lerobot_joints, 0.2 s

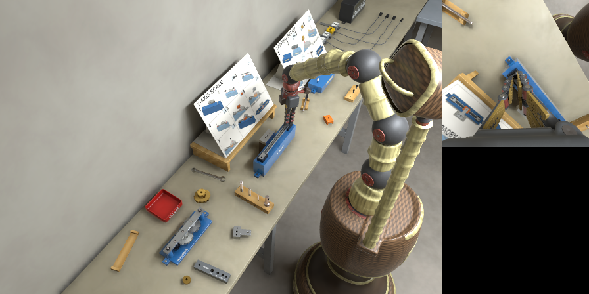R joints 26 4 28 98 0 48 -74, 496 -225 120, 1 -1 -100, -75 66 -1, 7. Torso joints 172. Base. Camera 13 1050 1472, 38 -54 -75, -86 -51 -7
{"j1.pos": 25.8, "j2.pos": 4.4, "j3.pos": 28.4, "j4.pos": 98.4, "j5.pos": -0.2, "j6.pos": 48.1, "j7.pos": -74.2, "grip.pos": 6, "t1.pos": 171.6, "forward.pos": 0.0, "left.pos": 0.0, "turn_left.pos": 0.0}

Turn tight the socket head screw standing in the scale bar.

{"j1.pos": 26.0, "j2.pos": 4.7, "j3.pos": 28.4, "j4.pos": 98.1, "j5.pos": 0.0, "j6.pos": 48.2, "j7.pos": -43.9, "grip.pos": 0, "t1.pos": 171.7, "forward.pos": 0.0, "left.pos": 0.1, "turn_left.pos": 0.0}
